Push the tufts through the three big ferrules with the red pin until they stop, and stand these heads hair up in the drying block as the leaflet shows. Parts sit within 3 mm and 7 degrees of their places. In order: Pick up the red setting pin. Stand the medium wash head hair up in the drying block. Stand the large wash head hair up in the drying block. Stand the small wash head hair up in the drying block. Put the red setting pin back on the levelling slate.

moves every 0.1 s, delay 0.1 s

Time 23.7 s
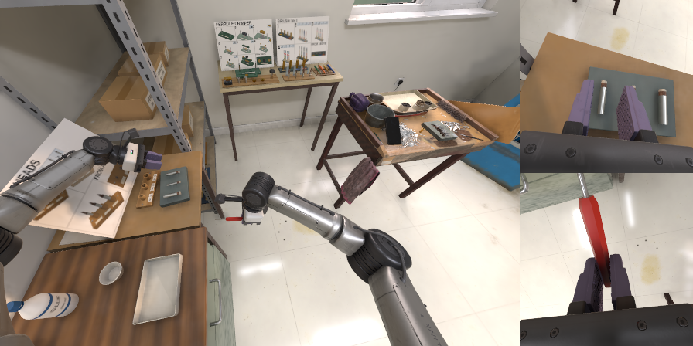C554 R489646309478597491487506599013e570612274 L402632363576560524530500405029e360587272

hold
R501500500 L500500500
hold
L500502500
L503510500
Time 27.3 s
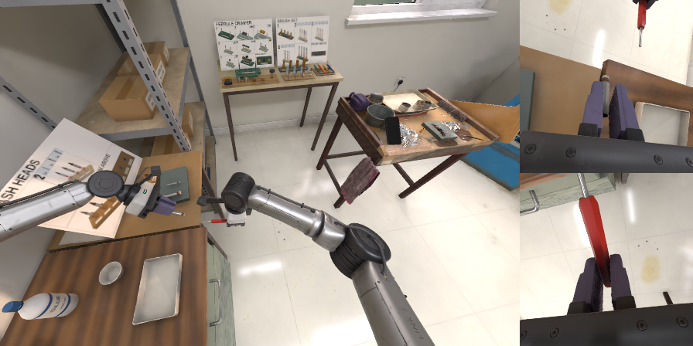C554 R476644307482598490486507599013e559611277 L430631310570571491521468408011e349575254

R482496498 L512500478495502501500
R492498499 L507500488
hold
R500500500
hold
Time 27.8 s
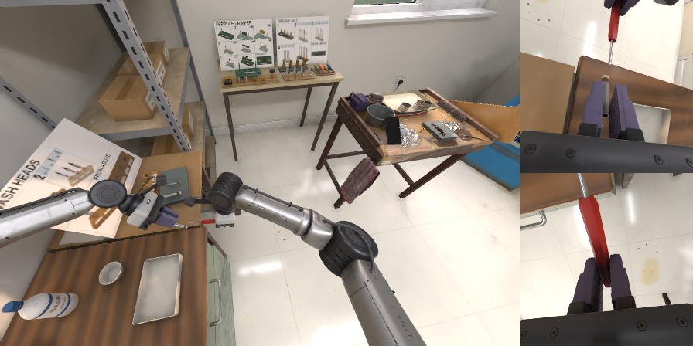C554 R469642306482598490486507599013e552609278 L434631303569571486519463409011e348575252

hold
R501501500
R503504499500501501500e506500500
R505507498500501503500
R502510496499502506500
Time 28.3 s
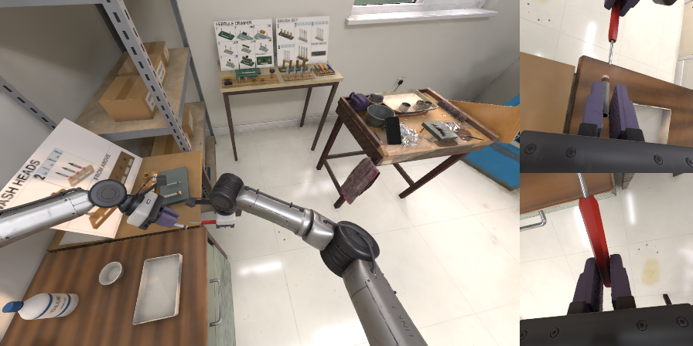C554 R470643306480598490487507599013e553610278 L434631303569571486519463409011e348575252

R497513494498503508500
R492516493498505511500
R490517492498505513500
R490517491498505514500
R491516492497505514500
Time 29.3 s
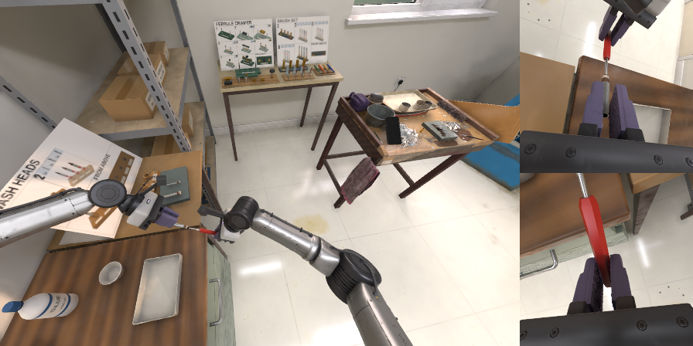C554 R463657299446583489497511599013e559628265 L434631303569571486519463409011e348575252

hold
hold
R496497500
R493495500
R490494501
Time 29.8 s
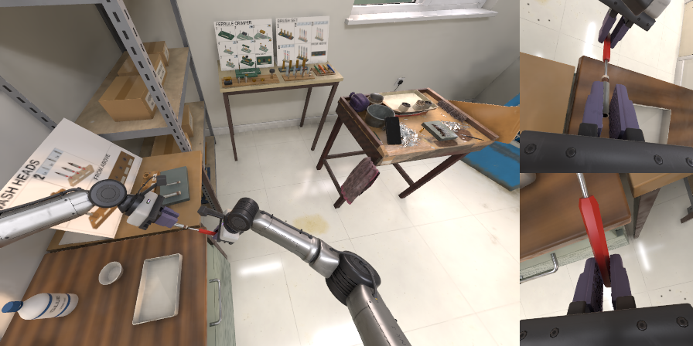C554 R463657299444582490498511599013e559630264 L434631303569571486519463409011e348575252

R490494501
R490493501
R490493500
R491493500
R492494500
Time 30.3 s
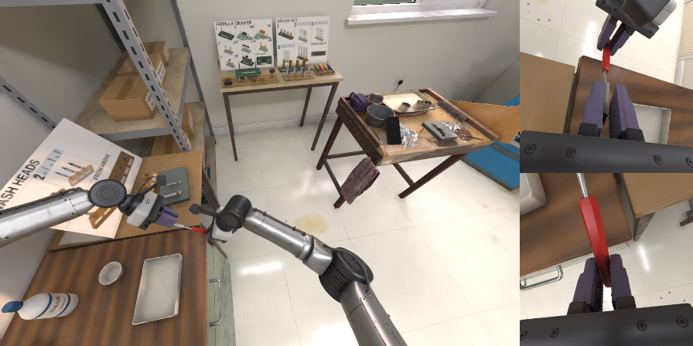C554 R457654299444582489498511599013e555628266 L434631303569571485519463409011e348575252

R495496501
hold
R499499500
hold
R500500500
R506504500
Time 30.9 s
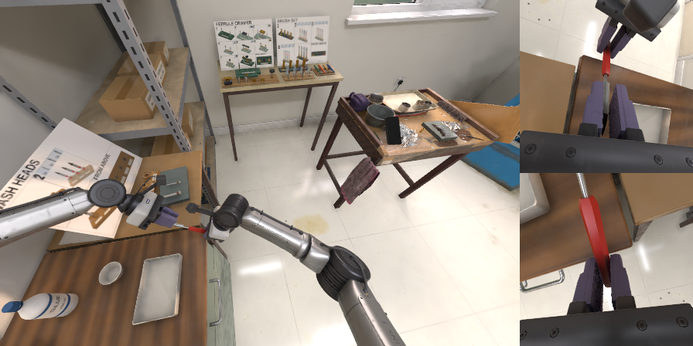C554 R455653300444582490498511599013e553627267 L433631303569571486519463409011e348575252

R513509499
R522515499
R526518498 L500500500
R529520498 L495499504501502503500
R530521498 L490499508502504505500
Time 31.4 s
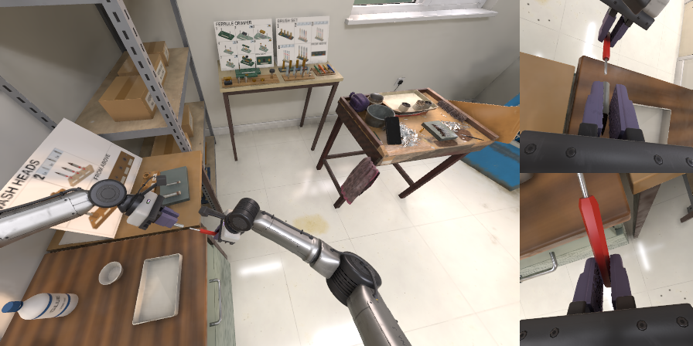C554 R463658299444582490498511599013e560630264 L434631303569571486519463409011e348575252

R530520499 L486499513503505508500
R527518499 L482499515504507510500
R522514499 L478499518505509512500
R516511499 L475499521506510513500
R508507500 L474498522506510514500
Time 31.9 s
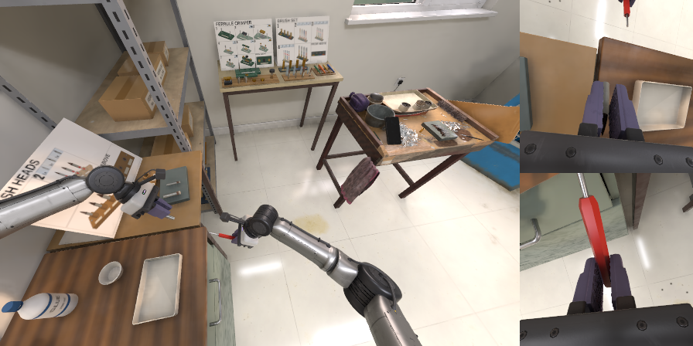C554 R478668298444582490498511599013e571634258 L424630310554583483513472405011e349575255

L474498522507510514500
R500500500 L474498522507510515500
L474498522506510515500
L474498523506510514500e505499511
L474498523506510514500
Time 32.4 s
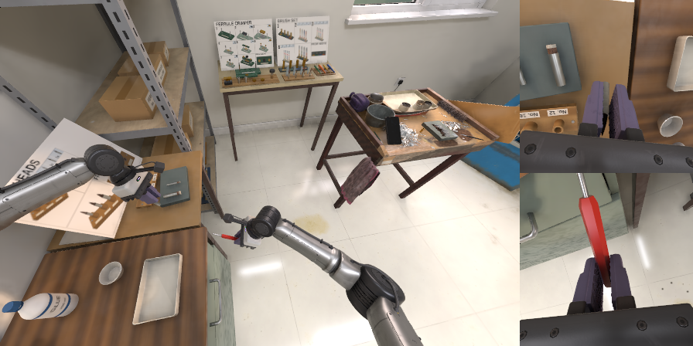C554 R480669298444582490498511599013e573634257 L412629321530594485502484401011e352577260

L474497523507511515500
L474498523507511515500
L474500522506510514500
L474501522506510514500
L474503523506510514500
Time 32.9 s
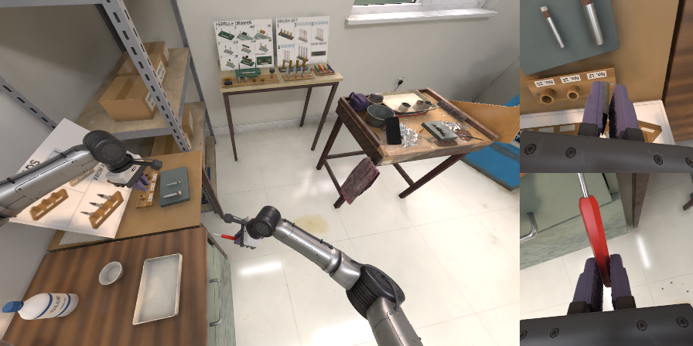C554 R480669298444582490498511599013e573634257 L397629334501600494484494401011e355578266

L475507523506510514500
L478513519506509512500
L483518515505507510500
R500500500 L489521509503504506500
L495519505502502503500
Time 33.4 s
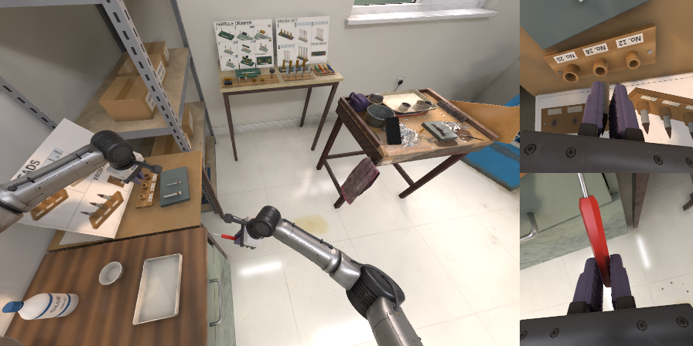C554 R480669298444582490498511599013e573634257 L385635344480598505470498405011e357580269

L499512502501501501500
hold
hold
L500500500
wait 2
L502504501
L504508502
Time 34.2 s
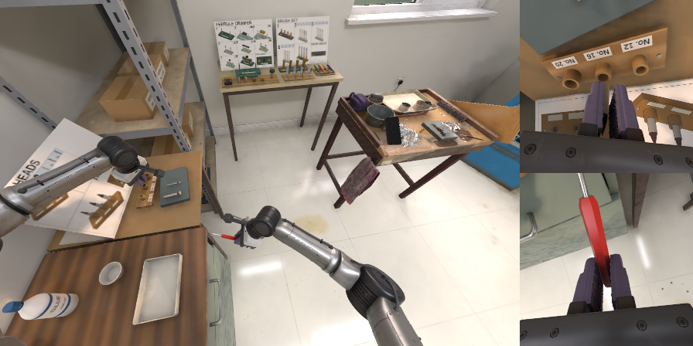C554 R480669298444582490498511599013e573634257 L385639345478597506469499405011e358581270

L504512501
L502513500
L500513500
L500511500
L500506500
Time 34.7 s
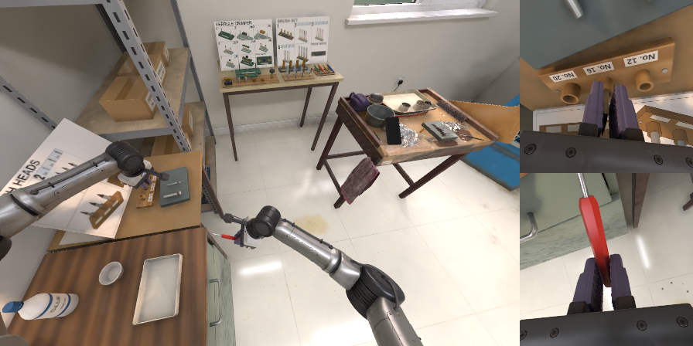C554 R480669298444582490498511599013e573634257 L386645345478597506469499405011e359584271

hold
hold
L500501500500500500519
hold
hold
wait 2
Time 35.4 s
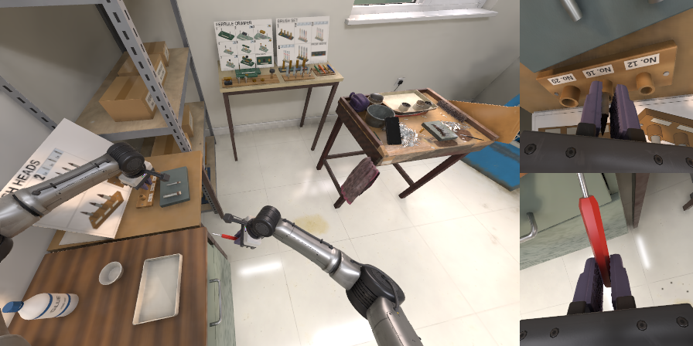C554 R480669298444582490498511599013e573634257 L386646345478597506469499405018e359584271

hold
L503495499
L508487497
L513478496500500499500
L518471494500499498500
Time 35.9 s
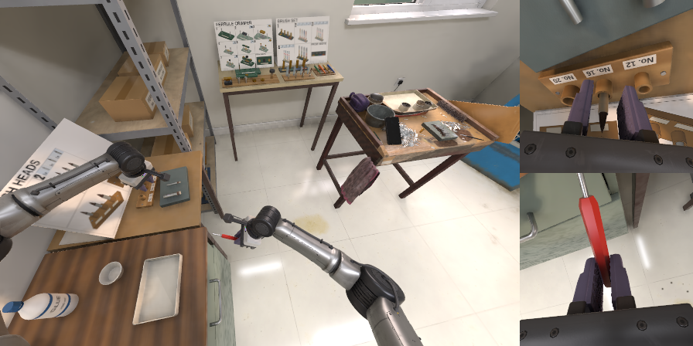C554 R480669298444582490498511599013e573634257 L387644344478597506469499405030e359584271

L520470493500497494500
L519475493500494488500
L516482494500492484500e494490493
L513487494499491483500
L510491495499491483500
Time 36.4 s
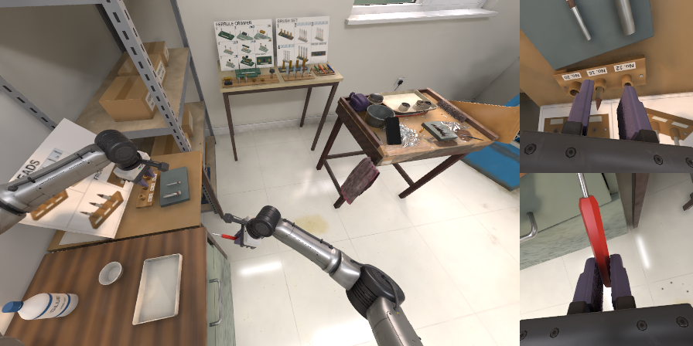C554 R480669298444582490498511599013e573634257 L397631341493600505476504403030e357579269

L509494496500491483500
L508495497500491482500
L508495496500492482500
L508494497500492483500
L508495497500492483500
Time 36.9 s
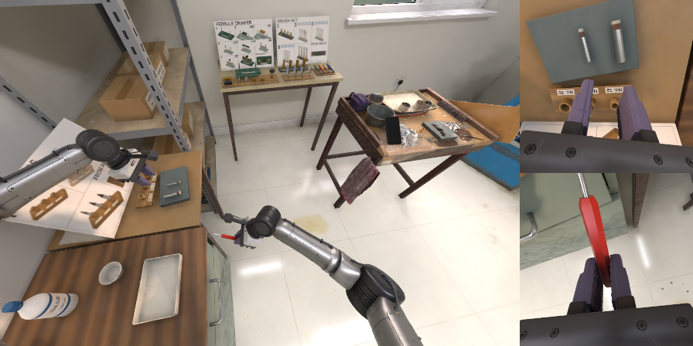C554 R480669298444582490498511599013e573634257 L401627339520598506493507401030e353577264

L507495497500492483500
L507495497500491483500
L508494497500491483500
L507496497500492483500
L507498497500492483500
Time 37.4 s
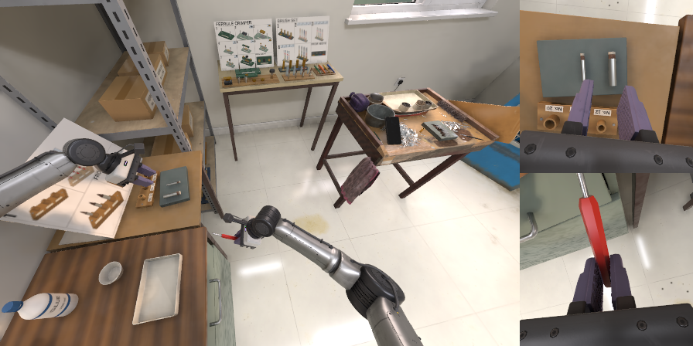C554 R480669298444582490498511599013e573634257 L406624337550586512512507401030e350575257

L507501497500492483500
L507506497500492484500
L505513498500493486500
L503518499500495490500
L502521500500497495500
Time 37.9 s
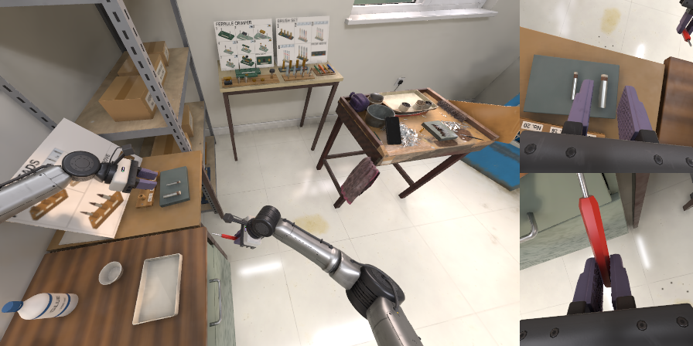C554 R480669298444582490498511599013e573634257 L409626336570568521527501404030e348574253

L501517500500499498500
L501509500
hold
hold
hold
hold
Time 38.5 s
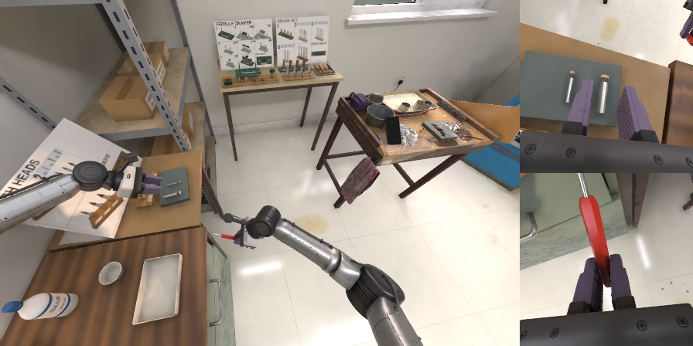C554 R480669298444582490498511599013e573634257 L410633336573564522530500404030e349576254

L501510499
L502521499501500500500
L504529499
L504531499
L502527499500500499500
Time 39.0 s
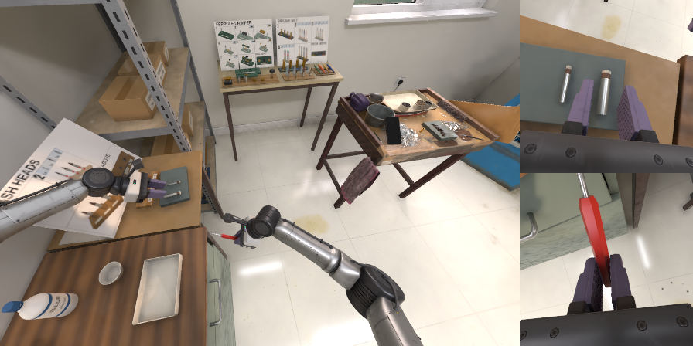C554 R480669298444582490498511599013e573634257 L411642336573564523529500404030e349579255

L500520500
L500510500
hold
L500502499
hold
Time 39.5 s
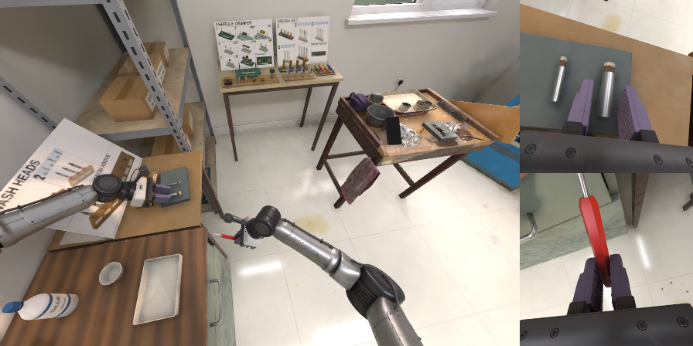C554 R480669298444582490498511599013e573634257 L411648336574563523530500404030e351582257

L500502499500500501470
hold
hold
L501502499
hold
hold
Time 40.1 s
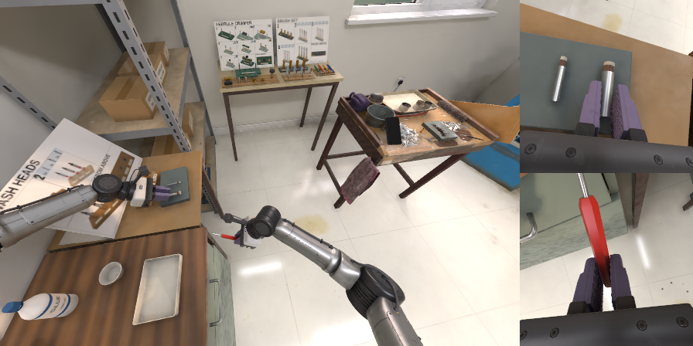C554 R480669298444582490498511599013e573634257 L411648336574564523530500405015e351582257

L501501499
L501494499
R500499500 L501485499
R498494501500499498500 L501475498499500500500
R495488504501498496500 L504471494498500500500
